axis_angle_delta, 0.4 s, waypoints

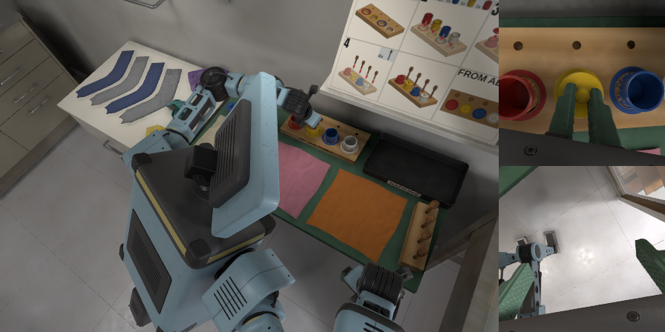R 298 -418 935, 0 0 -100, 0 -100 0, 110. L 618 118 882, 43 4 -90, 9 -100 0, 14. Base. Camera 107 -400 1813, 19 48 -85, 80 -58 -15

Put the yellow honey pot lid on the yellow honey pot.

right position: 0.0 0.0 0.0
left position: 0.0 0.0 0.0; rotation: 0.60 0.80 -0.01 0.5; gripper: 3.3
base: 0.0 0.0 0.0
